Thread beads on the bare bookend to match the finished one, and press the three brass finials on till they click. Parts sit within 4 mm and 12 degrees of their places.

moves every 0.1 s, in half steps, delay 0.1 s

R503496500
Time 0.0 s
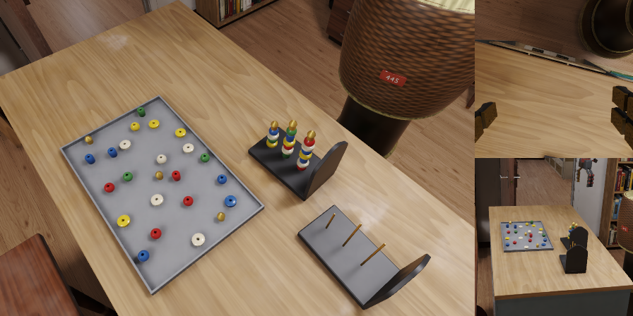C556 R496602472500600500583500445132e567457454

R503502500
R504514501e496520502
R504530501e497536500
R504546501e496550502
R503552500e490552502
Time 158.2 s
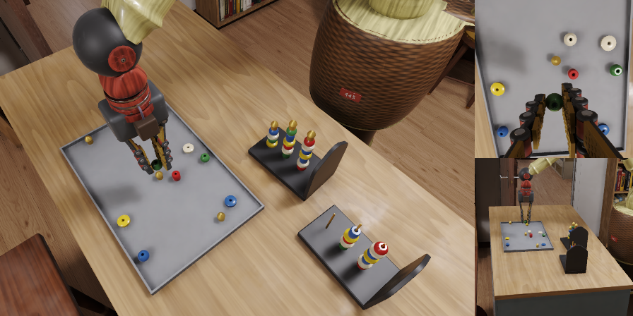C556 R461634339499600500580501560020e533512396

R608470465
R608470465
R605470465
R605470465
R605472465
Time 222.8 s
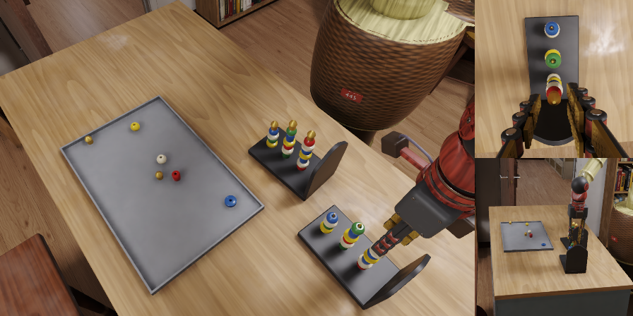C556 R561623296500600500580500560034e584494381

R458438522500490500500
R432464537501484498500
R409492546501480498500
R398510550500478500496
R395522553500476500500
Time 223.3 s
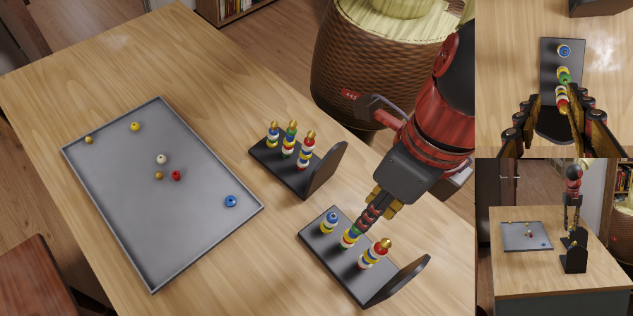C556 R548612303500600500573500568034e580489388

R395526553500474500500
R397530555500474503500
R398528553500472503500
R398528553499472502500
R397528552499472502500
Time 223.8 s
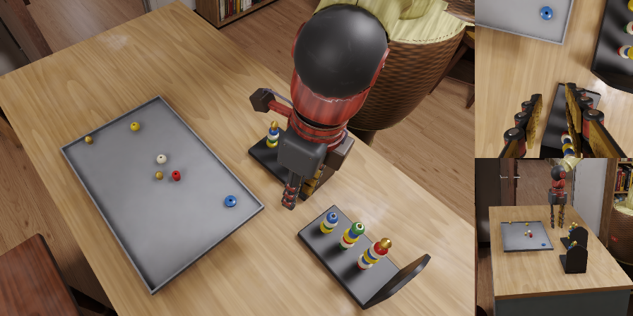C556 R522619316501600500556499583030e567492391

R395528553499472502500
R395528553500472503500
R397528552500472503500
R397528552502472501500
R397528552500472500500
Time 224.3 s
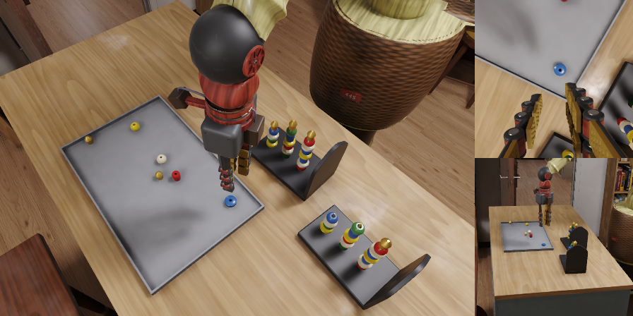C556 R495627328501600500534500594030e552498394

R397528552499474502500
R398530553499476502500
R402530551500478503500
R408530548500482503500
R417532540500486503500
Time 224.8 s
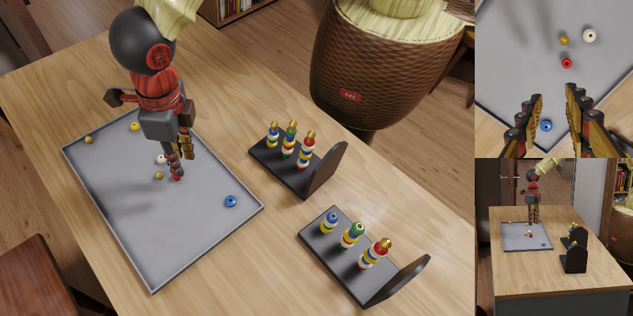C556 R469636342501600500512500599030e536508397

R436536533
R458538522
R480530512
R495518503
hold
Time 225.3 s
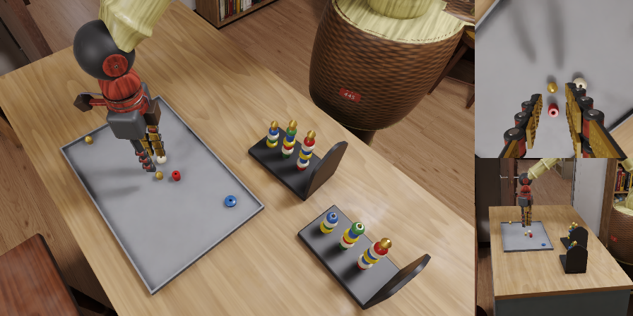C556 R453645349501600500505500600030e526518399

hold
R502496501
hold
hold
hold
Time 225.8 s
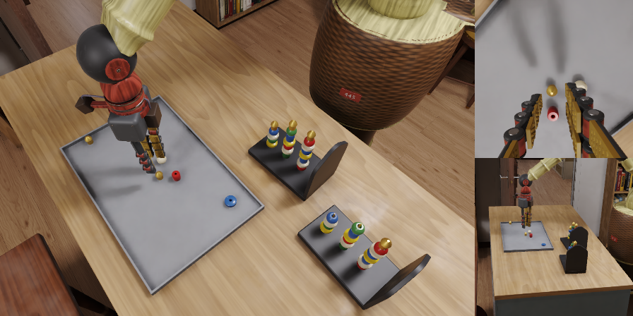C556 R453646349500600500505500600030e526519398

R506494499
R507494498
hold
hold
hold
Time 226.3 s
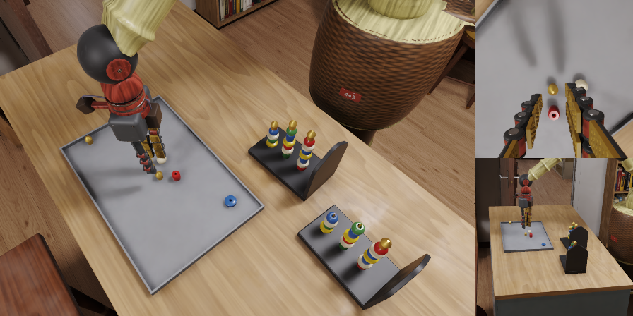C556 R453646349500600500506500600030e526519398

R504504501
R506514499
R506530499
R504538498
R504542501
R504536501499500502470
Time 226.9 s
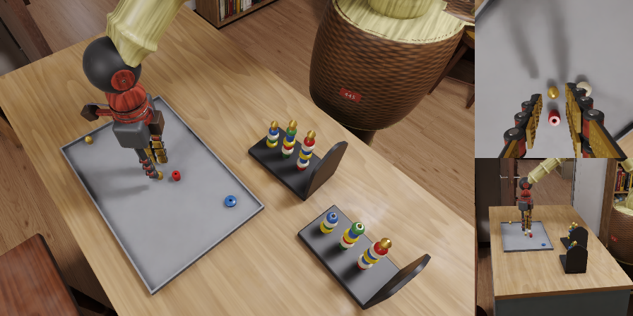C556 R454652348500600500506500600030e525522397

R503526500
R503514500
R503506500
hold
hold
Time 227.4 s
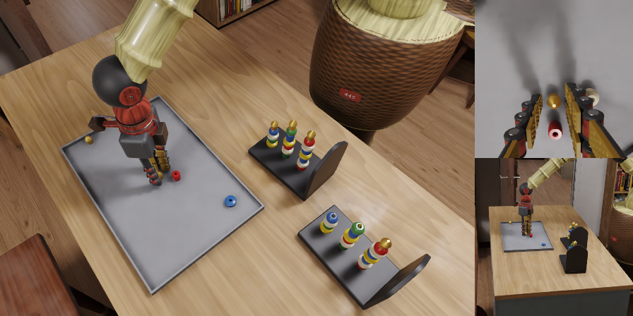C556 R454659348500600500506500600028e524526396

hold
hold
hold
hold
R502482501
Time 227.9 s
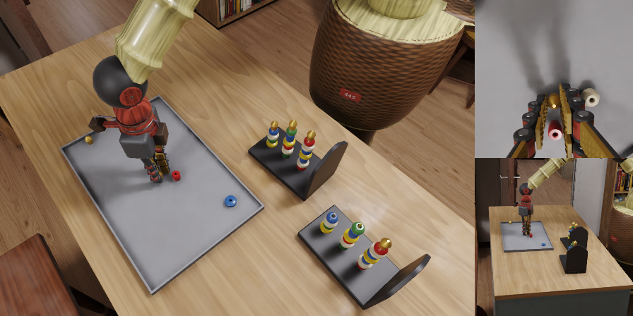C556 R454659348500600500506500600015e524526396

R504466501
R507438498500502500500
R517420496500506500500
R538410485500512500500
R567418476501518498500
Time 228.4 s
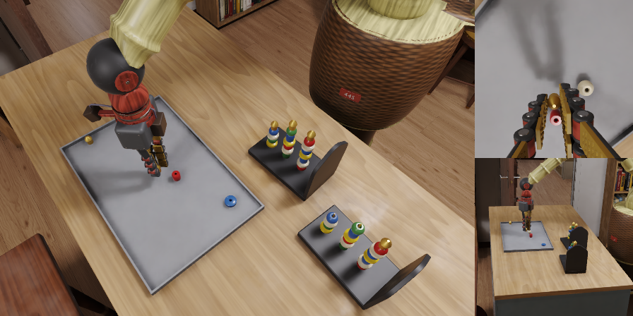C556 R455649348500600500507501600015e527519398

R588432464501522498500
R599446460501526498500
R606458458501528498500
R607462456501530498500
R607464456501530498500
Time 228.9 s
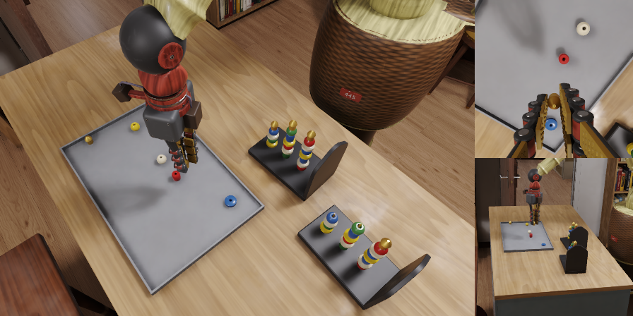C556 R476633339499600500527500596015e541504397

R607464456500530497500
R608466458498530499500
R607466459500530500500
R607466459501530498500
R606466458500530497500
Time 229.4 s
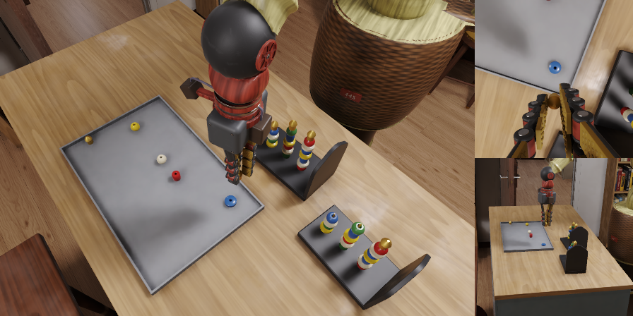C556 R503625328499600500551501586015e557495394

R604466457500530497500
R604466457498530499500
R606466458500528500500
R606466458500524500500
R601468460500522497500
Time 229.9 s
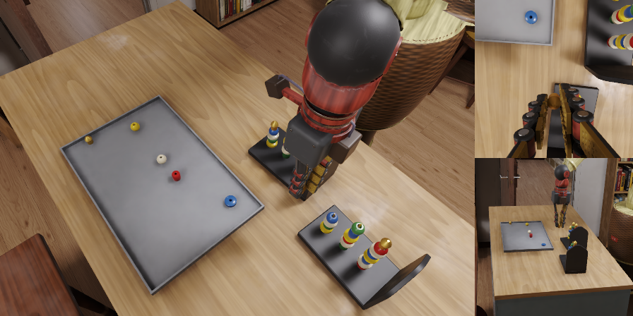C556 R529617316499600500572501570015e572489393

R593474463500518497500
R577490470500510497500
R559502476
R537514487
R518516494
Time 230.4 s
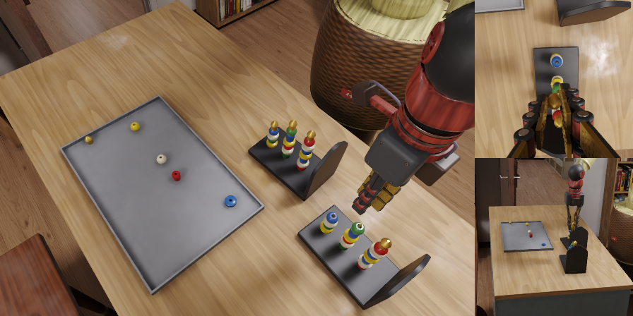C556 R551614307500600501580500560015e582487390

R504510501
hold
R499496504
hold
hold
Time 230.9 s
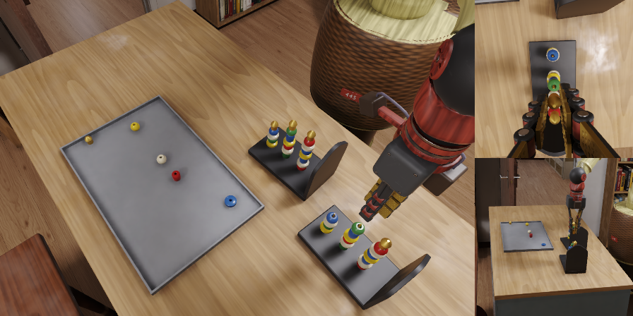C556 R554616306500600500580500560015e582488389

hold
hold
R496498505
hold
hold
hold
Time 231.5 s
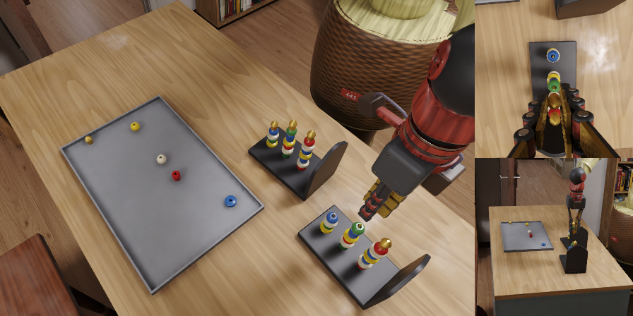C556 R553616306500600500580500560015e582488389

R500504503
R502516501
R502532501
R500540503499502502500
R499538504
R499526504
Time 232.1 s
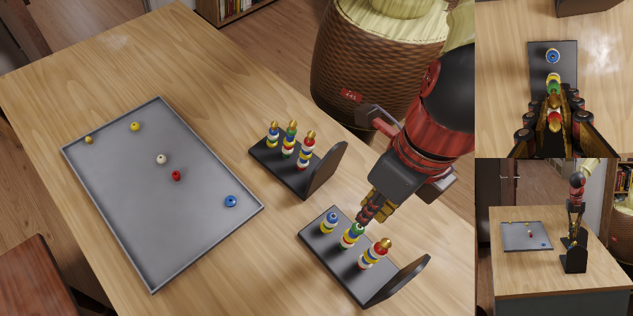C556 R554623306500600500580500560015e581491386

R500518503
R500514503
hold
hold
hold
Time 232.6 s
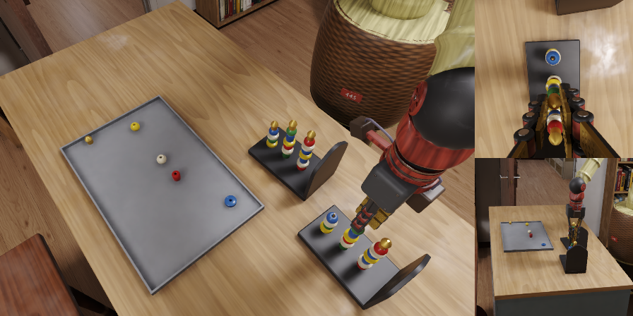C556 R554628306500600500580500560015e581493384

R499496504
hold
R499500504
R500504503
R500508503
R499510504
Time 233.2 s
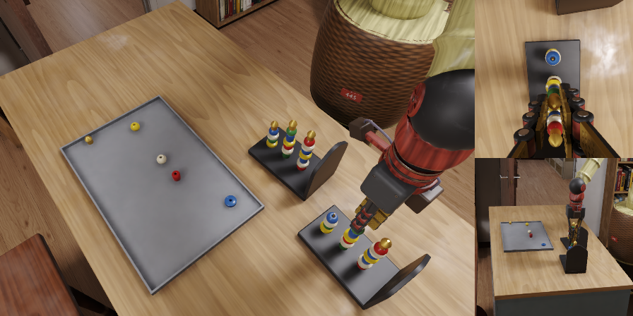C556 R554629306500600500580500560015e581494384

R501512506
R501516506
R501518506
hold
hold
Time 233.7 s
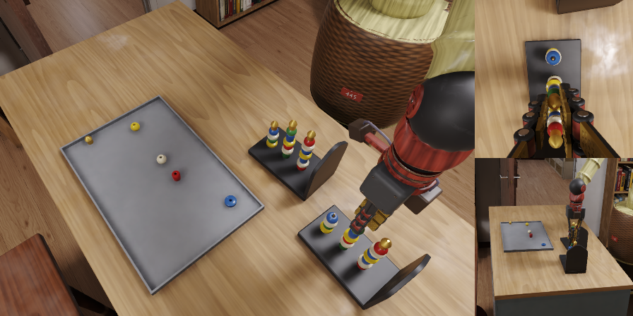C556 R554630306499600499580501560015e580494383

R501510506
R501502506
R499496504
R499492504
R499490504
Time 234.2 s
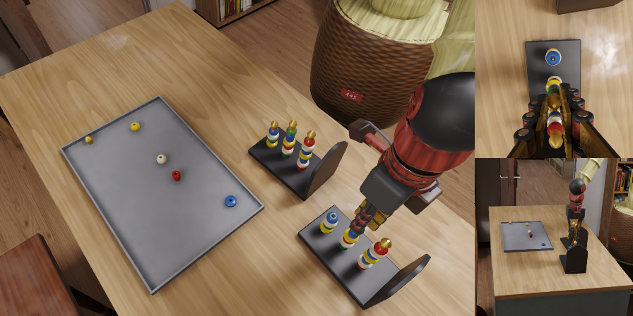C556 R554630306499600500580501560015e580494383

hold
hold
R501494506
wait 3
R499496504500500500519
hold
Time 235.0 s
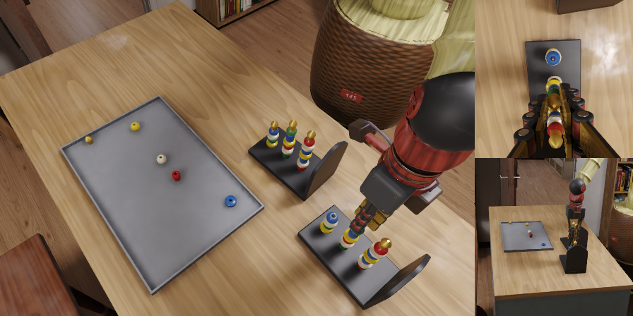C556 R554630306499600500580501560015e581494384

hold
hold
hold
hold
hold
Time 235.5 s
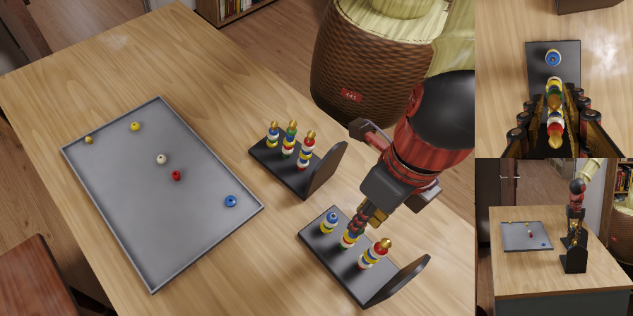C556 R553629306499600500580501560030e580494384

R500496503
R500490503
R500476503
R497454503501500498500
R496430505501504498500
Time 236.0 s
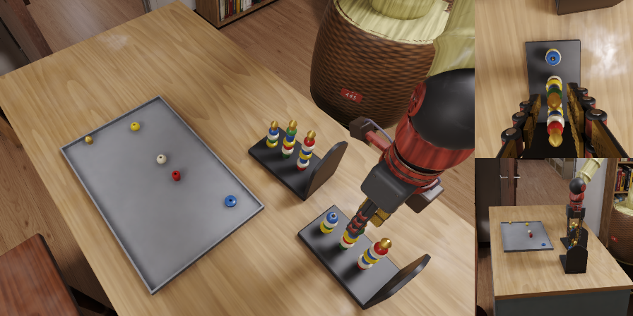C556 R554628306499600500580501560034e581493385

R489414507500512500500
R474408515500524500500
R455416522500534500500
R437434531500538500500
R426456535500540500500
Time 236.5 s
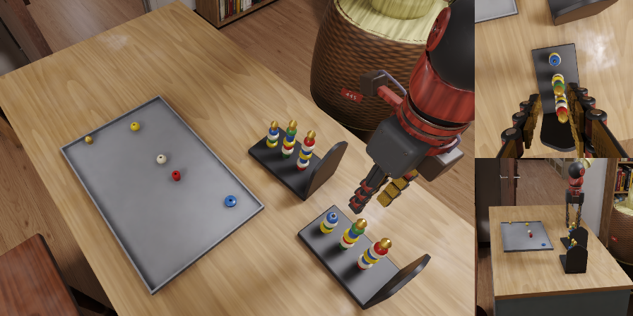C556 R549609308500600500588500547034e581485393

R421476538500540500500
R422488537500540500500
R425496536500540500500
R427502538500540500500
R430506538499540502500
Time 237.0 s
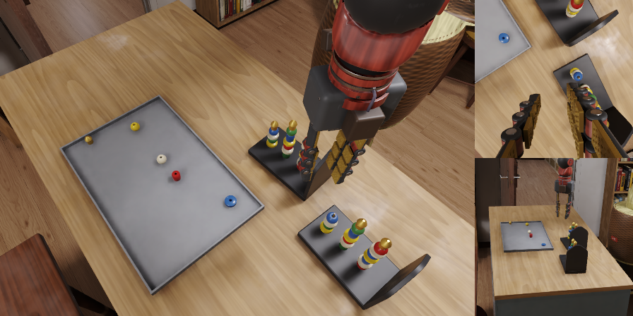C556 R530603317500600499599500514034e574483399

R431510536499540502500
R432512534499540502500
R432514534499540502500
R433516533499540502500
R436518533499540502500
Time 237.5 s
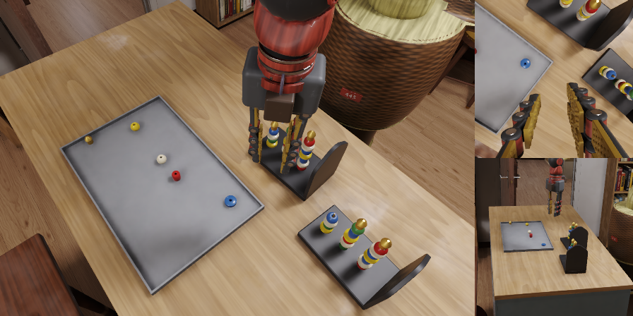C556 R512606325500600498598500478034e566485401

R437518531499540502500
R437516531499540502500
R437516531500540503500
R439518532500540503500
R440518531499540502500
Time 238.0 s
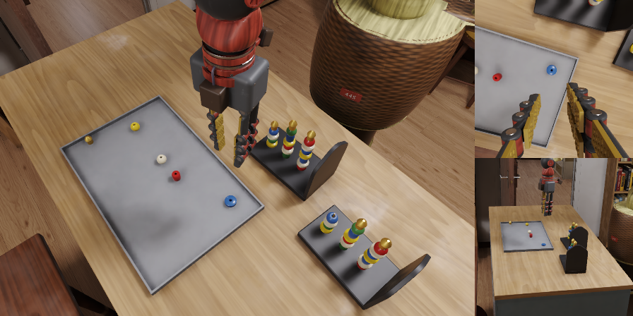C556 R496611333499600498584500445034e558489402

R440518531499540502500
R440518531499540502500
R437516531500540503500
R437516531500540503500
R440516531500540503500
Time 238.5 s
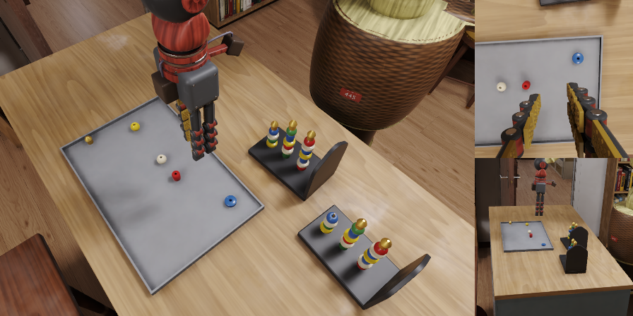C556 R480617340497600498559500419034e549493402

R440518531500540503500
R440518531500538503500
R437518531499538502500
R437518531499540502500
R436518533500540503500
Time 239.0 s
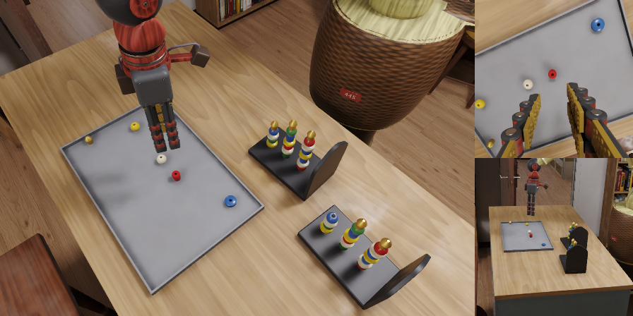C556 R463622348496600499528500404034e539500403

R436518533500540503500
R435518531500540503500
R433518533500540503500
R432520534500540503500
R431522536499540502500
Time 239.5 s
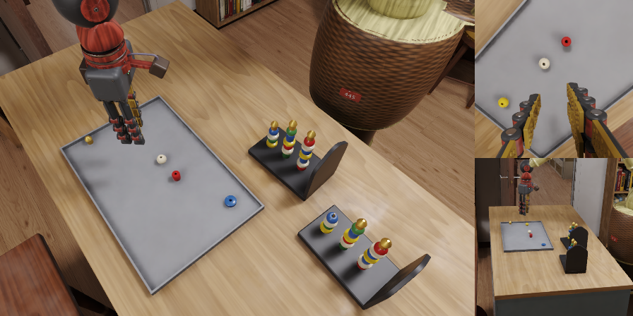C556 R446627356495600501493500400034e529509405

R426522535500540500500
R424522538502540501500
R418524539500540503500
R418526541500536503500
R417530543500528503500
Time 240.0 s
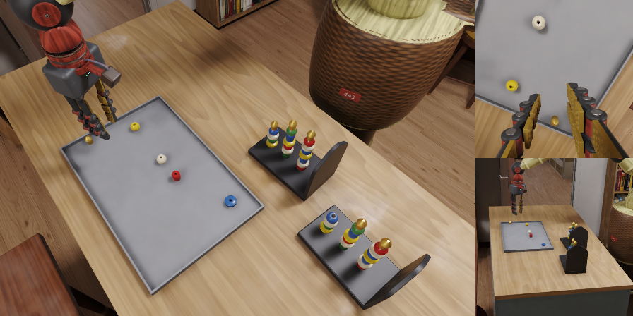C556 R426634365496600502458501409034e516523407

R424534538500518503500
R440538531
R459536521
R480528512
R496518505
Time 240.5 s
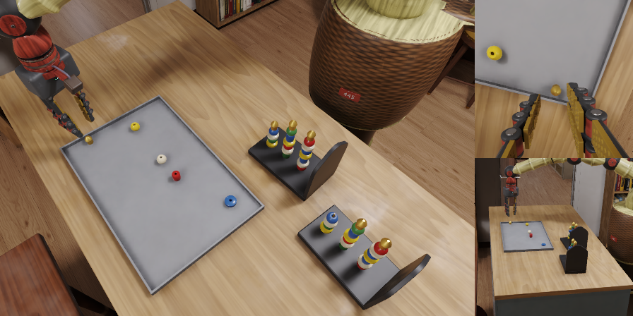C556 R408644374497600503445501416034e504544410

R504506501
hold
hold
hold
hold
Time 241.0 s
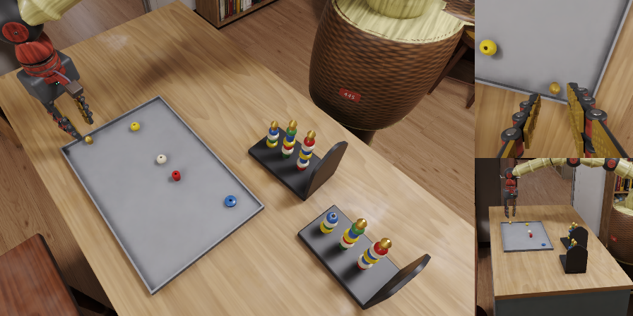C556 R407647374496600503445500416034e504546410

hold
hold
R508494499
hold
hold
hold
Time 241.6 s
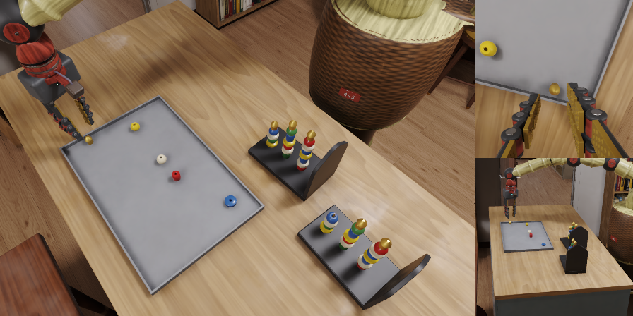C556 R407647374496600503445500416034e504545410

R504510501
R504524498
R506544499
R504550498500500500466
R504542501
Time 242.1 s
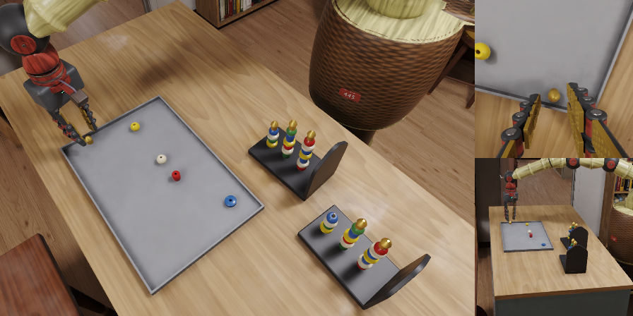C556 R407653374496600503445500416034e503549410

R504528501
hold
R506500502
hold
hold
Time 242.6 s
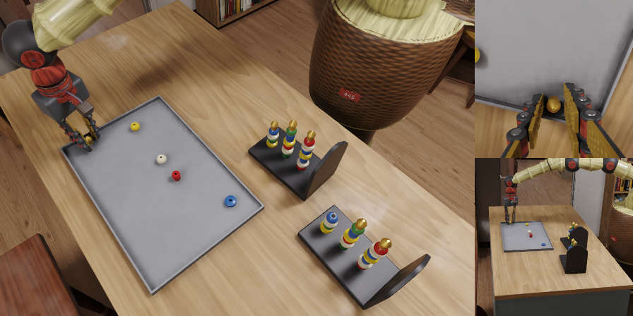C556 R407659373496600503445500416022e502554409

hold
hold
hold
R504484501
R504468501
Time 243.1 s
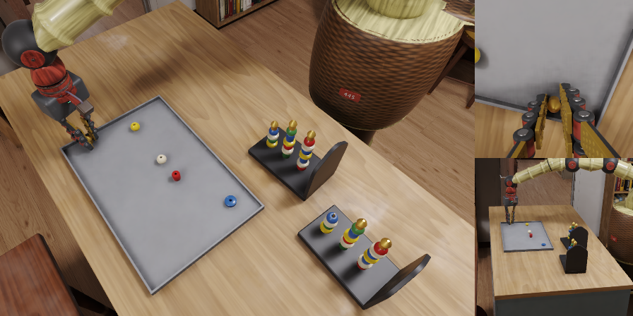C556 R407659373496600503445500416016e502554409

R507438501500496500500
R514420499500492500500
R526410491500480500500
R544418485500468500500
R556432479500460500500
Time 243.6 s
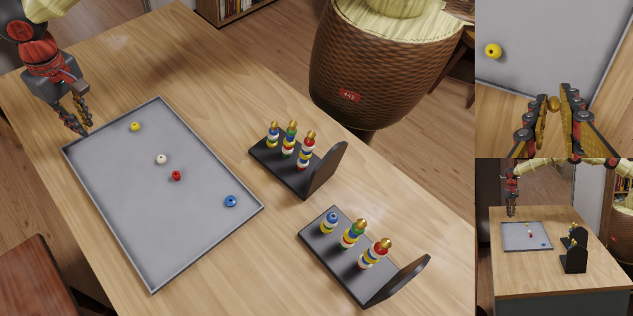C556 R411643372495600502454500411016e505541410

R563444477500460497500
R569458474500460497500
R569468474501460498500
R569476474500460500500
R569480474498460499500
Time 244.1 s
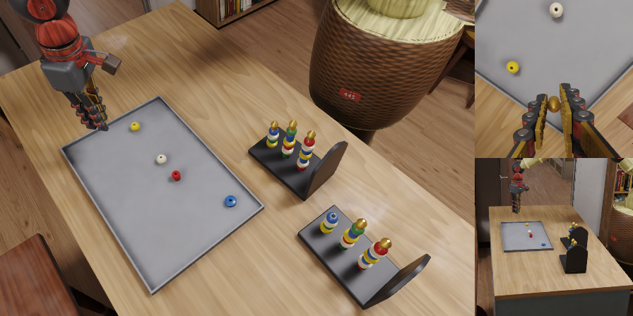C556 R426632366494600501488500401016e516522408

R569482474500460497500
R567486476501462498500
R566488474501462498500
R565490476498460499500
R565490476498460499500
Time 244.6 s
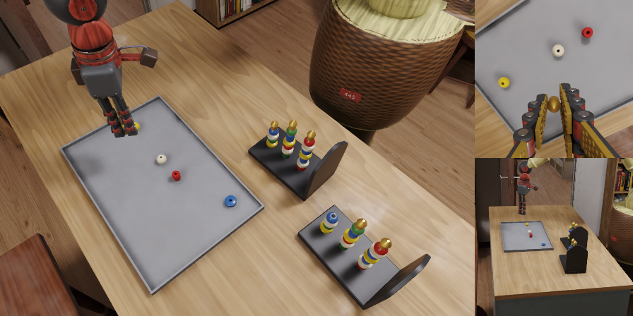C556 R443630359495600499523500403016e526511407

R563490477500460500500
R563492477501460498500
R562490476500460500500
R560492478498462499500
R560490478498462499500
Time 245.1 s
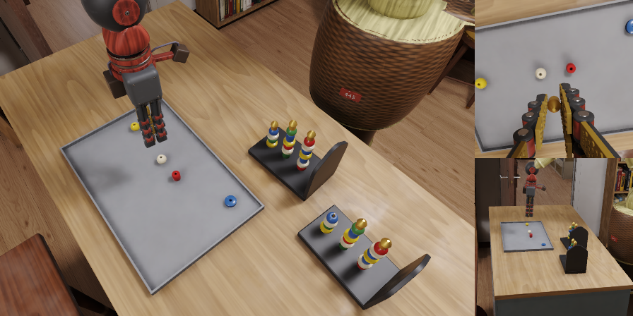C556 R458628353495600497555500417016e535504405

R560490478501460498500
R562492476501460498500
R562492476500460500500
R562490476498460499500
R560490478498460499500
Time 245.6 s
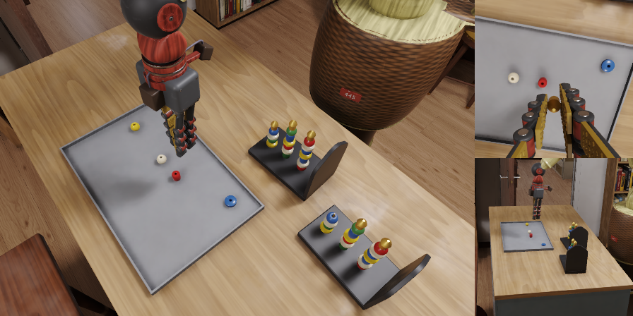C556 R473627346496600496581501441016e543499403

R562492479501462498500
R560492478500462500500
R562492476500460500500
R562490476498460499500
R563490477500460497500
